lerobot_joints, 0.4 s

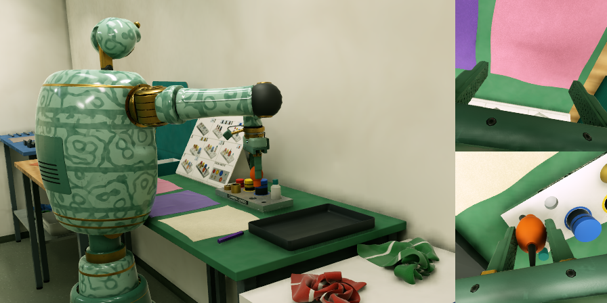R joints 103 66 -105 123 -123 97 -124, 397 -298 966, 0 0 -100, 49 87 0, 38. L joints 119 59 -113 135 123 -95 89, 351 233 1015, 1 0 -100, 22 97 0, 110. Torso joints 337. Base. Camera -801 -1448 1336, 67 72 -17, 72 -69 -5
{"right_j1.pos": 102.9, "right_j2.pos": 66.4, "right_j3.pos": -105.4, "right_j4.pos": 122.6, "right_j5.pos": -122.8, "right_j6.pos": 96.6, "right_j7.pos": -123.8, "right_grip.pos": 34, "left_j1.pos": 118.9, "left_j2.pos": 59.1, "left_j3.pos": -113.2, "left_j4.pos": 135.0, "left_j5.pos": 122.7, "left_j6.pos": -94.5, "left_j7.pos": 88.8, "left_grip.pos": 100, "t1.pos": 336.7, "forward.pos": 0.0, "left.pos": 0.0, "turn_left.pos": 0.0}

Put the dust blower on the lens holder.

{"right_j1.pos": 99.1, "right_j2.pos": 58.8, "right_j3.pos": -105.9, "right_j4.pos": 119.5, "right_j5.pos": -123.6, "right_j6.pos": 92.3, "right_j7.pos": -123.1, "right_grip.pos": 30, "left_j1.pos": 119.0, "left_j2.pos": 59.2, "left_j3.pos": -113.2, "left_j4.pos": 135.1, "left_j5.pos": 122.7, "left_j6.pos": -94.5, "left_j7.pos": 88.8, "left_grip.pos": 100, "t1.pos": 336.7, "forward.pos": 0.2, "left.pos": 0.1, "turn_left.pos": 0.0}
